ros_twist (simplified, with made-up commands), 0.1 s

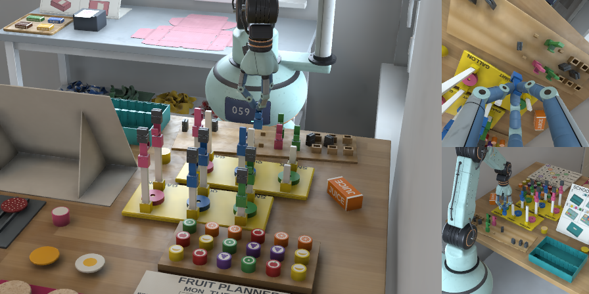R 404 86 154, 1 0 -100, -4 100 0, 5, tips 0 -10 145, 10 5 146, -9 5 146. Base. Camera 1990 338 862, -87 -19 -46, -22 98 1

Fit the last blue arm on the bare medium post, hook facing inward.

twist: {linear: {x: 0.167, y: -0.016, z: 0.158}, angular: {x: 0.00, y: 0.01, z: -0.14}}
gripper: {position: 0.000}
thumb: {thumb_x: 0.000, thumb_y: 0.000, thumb_z: 0.000}
index: {index_x: 0.000, index_y: 0.000, index_z: 0.000}
middle: {middle_x: 0.000, middle_y: 0.000, middle_z: 0.000}
cmd_vel: {linear: {x: 0.000, y: 0.000}, angular: {z: 0.00}}
